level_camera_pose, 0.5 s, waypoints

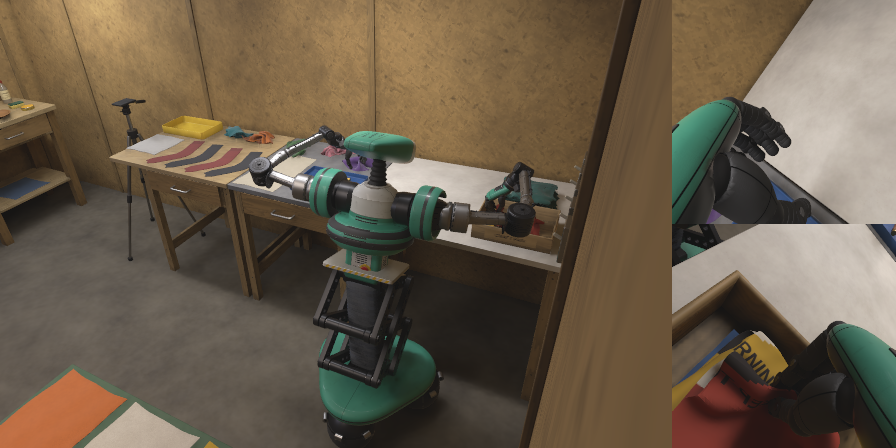R 611 1101 1784, 9 100 -2, -95 10 30, 0, tips 13 38 125, 21 50 126, 3 49 126, -12 47 121, -27 49 109. L 45 963 2055, 15 99 8, -88 17 -45, 51, tips 15 -14 125, 21 -80 125, 4 -80 125, -12 -81 121, -28 -83 109. Base. Camera 1164, -3 53 85, 100 5 0
R653775696509600498405510530000t500500500i500500500m500500500r500500500l500500500 L511741764515599508412517455051t500500500i500500500m500500500r500500500l500500500 B500500500

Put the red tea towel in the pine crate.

R651776697504600497402505518000t506534484i499482492m502489494l500501500 L511741764515599508412517455052
